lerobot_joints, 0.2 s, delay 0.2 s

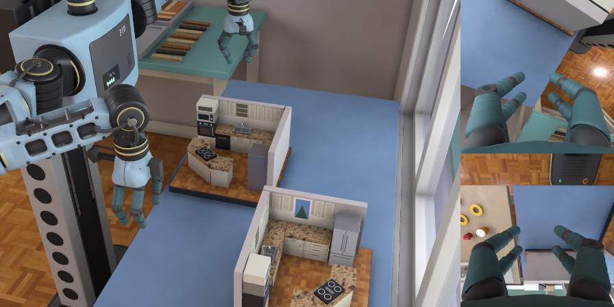R joints 78 95 -66 133 99 -98 -53, 327 -346 227, 0 0 -100, -2 100 0, 50, tips 19 -33 131, 19 33 131, -19 33 131, -19 -33 131. L joints 96 96 -84 133 -82 100 -117, 322 349 227, -1 0 -100, -91 -42 1, 37, tips 18 26 131, 19 -26 131, -19 -26 131, -19 27 131. Torso joints 703. Base. Camera 708 -1006 894, -23 77 -59, 96 29 0
{"right_j1.pos": 77.8, "right_j2.pos": 95.3, "right_j3.pos": -66.1, "right_j4.pos": 132.9, "right_j5.pos": 98.9, "right_j6.pos": -97.7, "right_j7.pos": -52.9, "right_grip.pos": 45, "right_thumb_x.pos": 18.6, "right_thumb_y.pos": -33.3, "right_thumb_z.pos": 130.7, "right_index_x.pos": 18.6, "right_index_y.pos": 33.4, "right_index_z.pos": 131.2, "right_middle_x.pos": -18.6, "right_middle_y.pos": 33.0, "right_middle_z.pos": 130.9, "right_ring_x.pos": -18.6, "right_ring_y.pos": -33.1, "right_ring_z.pos": 130.7, "left_j1.pos": 96.4, "left_j2.pos": 96.1, "left_j3.pos": -84.0, "left_j4.pos": 133.5, "left_j5.pos": -81.6, "left_j6.pos": 99.6, "left_j7.pos": -117.3, "left_grip.pos": 33, "left_thumb_x.pos": 18.2, "left_thumb_y.pos": 26.4, "left_thumb_z.pos": 131.2, "left_index_x.pos": 18.6, "left_index_y.pos": -26.4, "left_index_z.pos": 131.2, "left_middle_x.pos": -18.6, "left_middle_y.pos": -26.0, "left_middle_z.pos": 130.8, "left_ring_x.pos": -18.6, "left_ring_y.pos": 26.5, "left_ring_z.pos": 130.8, "t1.pos": 702.7, "forward.pos": 0.0, "left.pos": 0.0, "turn_left.pos": 0.0}

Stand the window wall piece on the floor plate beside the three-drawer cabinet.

{"done": true}
